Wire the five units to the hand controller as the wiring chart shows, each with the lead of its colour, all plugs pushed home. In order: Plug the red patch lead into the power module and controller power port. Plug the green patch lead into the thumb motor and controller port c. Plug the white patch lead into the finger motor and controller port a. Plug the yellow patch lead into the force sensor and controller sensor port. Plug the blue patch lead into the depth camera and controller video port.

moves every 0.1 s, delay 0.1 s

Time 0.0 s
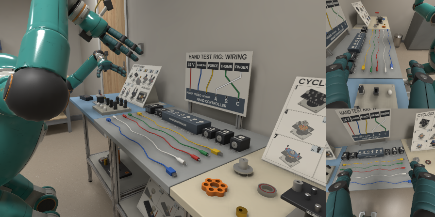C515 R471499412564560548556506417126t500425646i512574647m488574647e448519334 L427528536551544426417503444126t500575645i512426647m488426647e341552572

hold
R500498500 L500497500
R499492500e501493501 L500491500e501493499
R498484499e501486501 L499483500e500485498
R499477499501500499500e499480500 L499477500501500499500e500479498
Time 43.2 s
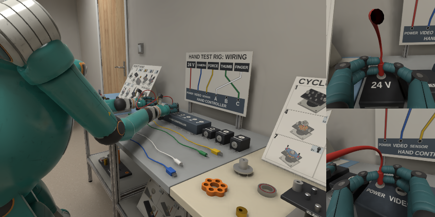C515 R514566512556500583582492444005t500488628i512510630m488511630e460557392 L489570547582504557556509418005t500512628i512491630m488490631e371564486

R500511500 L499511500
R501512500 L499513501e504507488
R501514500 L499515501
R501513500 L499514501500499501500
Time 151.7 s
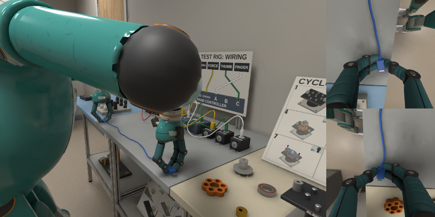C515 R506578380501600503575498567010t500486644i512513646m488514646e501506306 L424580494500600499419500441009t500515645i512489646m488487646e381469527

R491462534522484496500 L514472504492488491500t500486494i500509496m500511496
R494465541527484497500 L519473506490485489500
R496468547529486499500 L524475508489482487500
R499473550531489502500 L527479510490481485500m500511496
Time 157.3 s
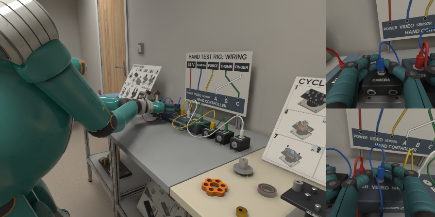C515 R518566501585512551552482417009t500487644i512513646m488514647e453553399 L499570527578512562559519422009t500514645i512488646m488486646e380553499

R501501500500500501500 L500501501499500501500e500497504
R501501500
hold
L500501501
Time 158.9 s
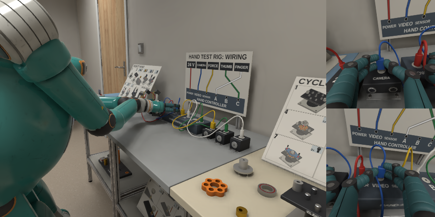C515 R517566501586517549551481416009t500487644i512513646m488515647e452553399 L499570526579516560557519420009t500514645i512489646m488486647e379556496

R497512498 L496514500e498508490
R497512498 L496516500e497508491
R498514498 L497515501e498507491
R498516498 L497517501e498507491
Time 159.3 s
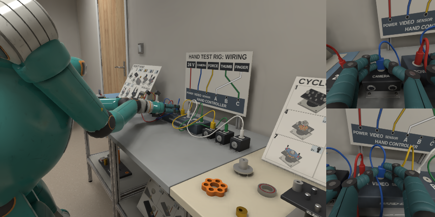C515 R517567500585517550553482417009t500487645i512514646m488515647e452553398 L499572526577517561559518421009t500514645i512488645m488486647e379559492

R498517498 L497519501e498507490
R498519498 L497520501e498507490
R502502502500500500500 L501502502499500500500e500498504
hold
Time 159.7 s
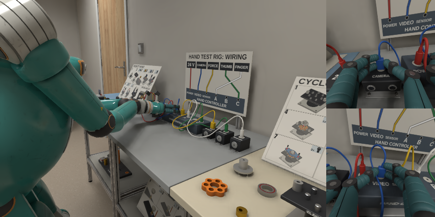C515 R517568500585516551553481417009t500488644i512514646m488515647e452553399 L499572526578515561559519421009t500513645i512488645m488486647e379561488

R501501501 L501502502499500501500
hold
hold
hold
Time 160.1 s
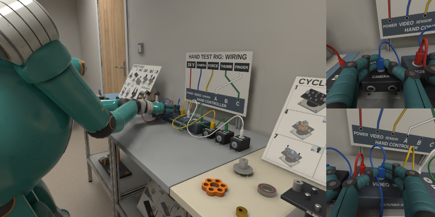C515 R517567501585515551553481417009t500488644i512514646m488515647e452554398 L499572526578515561559519421009t500514645i512488645m488486647e379560490

Rt500518490i500484494m500482492 Lt500481490i500515494m500517492
Rt500508496i500492498m500491496 L500502501t500491496i500506498m500508496e500501495
Rt500496500i500502500m500501499 Lt500502500i500496501m500498499e500503494
Rt500492501i500506501m500504500 L500502501t500506501i500492501m500494500
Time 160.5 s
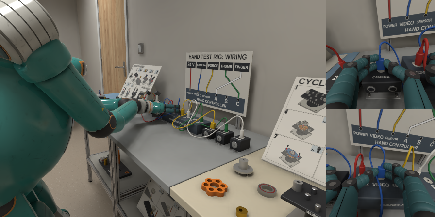C515 R517567501585516551553481417010t500487645i512513646m488515647e452553398 L499571526577516561559519421009t500514645i512489645m488486647e379560489

Rt500492501i500507501m500505500 Lt500507501i500491501m500494500
Rt500493501i500507501 Lt500506501i500492501
R500504500499500501500t500495501i500503501m500502500 Lt500503500i500497500m500498500
Ri500501500m500500499 Lt500501500
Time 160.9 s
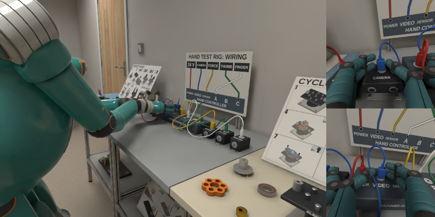C515 R517567501585516551553482417023t500480645i512519647m488520647e452553398 L499571526577516561559519421023t500521646i512480646m488481647e379560489

R497502498i500499500m500499500 L498502498t500499500i500501500
R493501496 L494501495e494505493
R489501493 L490500492
R487499491t500500499 L487499489m500501500
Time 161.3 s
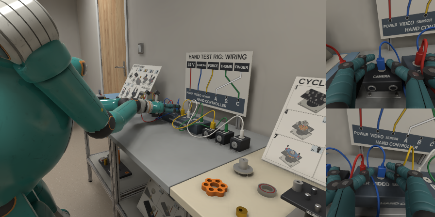C515 R516567500584517551553481417025t500477646i512520647m488520646e451554398 L498571525577516561559519421024t500521646i512480646m488480647e378561488

R484497490501500500500t500501500e497509487 L484497488
R481494488504499501500e498511483 L481494486500501499500
R479490481508498502500t500501500e492517475 L477489483499503497500
R477486474511496502500t500501500e487521466 L471485480498504495500
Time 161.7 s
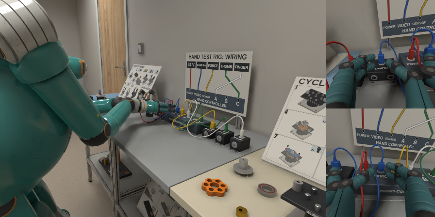C515 R510566496584516551554483417024t500478646i512520647m488519647e449559392 L492570521578516561558518421022t500520646i512480646m488481647e371563486

R478482465513494501500e488523455 L465479479498505493500
R481477455514492498500e487523445 L461473479499506492500
R485477450512491496500t500501500e489519440 L460472480499505492500e456500489
R489477449510492495500e496513441 L462471482498504492500e460502480
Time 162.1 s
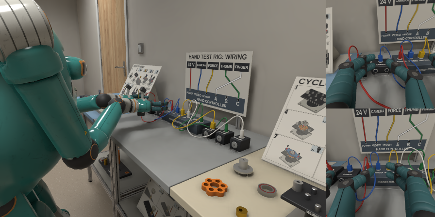C515 R499557481578507562562500422023t500479646i512520647m488519647e443568373 L477560511583510554553510416022t500520646i512480646m488481646e354563485

R491479454509494495500 L467473484498503493500e466500482
R493483461507496495500 L472478487498502494500e472497487
R493486469504497496500 L477483490498501494500e478497489
R493488476503498498500 L481487491498500495500e483499486
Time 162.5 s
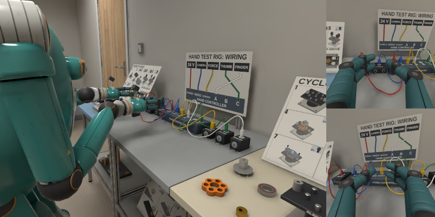C515 R494547461572494570570505429023t500480646i512520647m488519647e442572350 L462547504587502550550502413022t500520646i512480646m488481646e338563478

R495493484502499499500 L487491493e489502486
R498497493
hold
R501500501 L500501501500500499500
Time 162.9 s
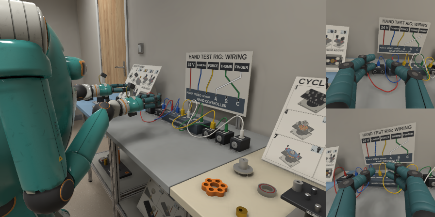C515 R492543453570490571572505430023t500480646i512520647m488519647e442572342 L456543501587500550550498413022t500520646i512480646m488481646e333563474

hold
hold
L501500500
hold
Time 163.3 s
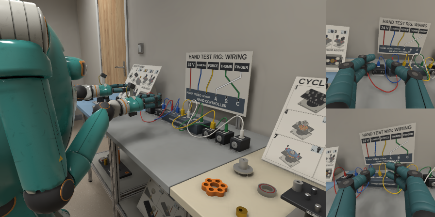C515 R492543454570490571571505430023t500480646i512520647m488519647e442572342 L456543501587499550550498413022t500520646i512480646m488481646e333563473

hold
hold
hold
hold
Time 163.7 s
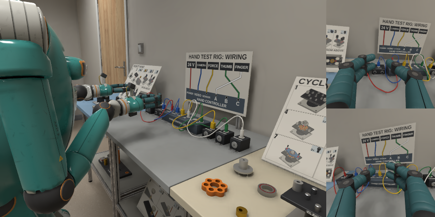C515 R492543454570490571571505430023t500480646i512520647m488519647e442572342 L456543501587499550550498413022t500520646i512480646m488481646e333563473

hold
hold
hold
hold
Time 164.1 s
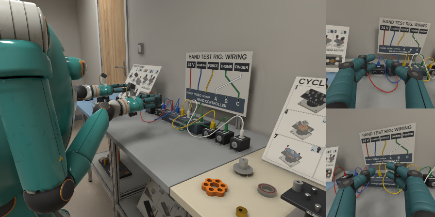C515 R492543454570490571571505430023t500480646i512520647m488519647e442572342 L456543501587499550550498413022t500520646i512480646m488481646e333563473

hold
hold
hold
hold
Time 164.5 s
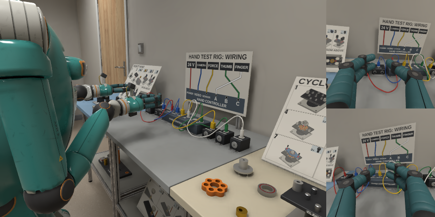C515 R492543454570490571571505430023t500480646i512520647m488519647e442572342 L456543501587499550550498413022t500520646i512480646m488481646e333563473

done
